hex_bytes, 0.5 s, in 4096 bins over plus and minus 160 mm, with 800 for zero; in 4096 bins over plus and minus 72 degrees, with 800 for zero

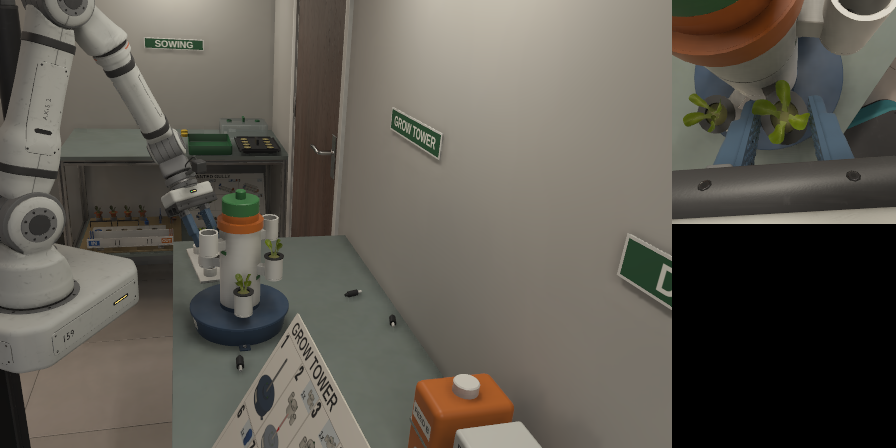R -257 512 1207, 46 83 -33, -59 1 -80, 37. Base. Camera 1509, 2 36 93, 100 -6 0

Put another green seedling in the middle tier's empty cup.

7FC803805800800800802800800800
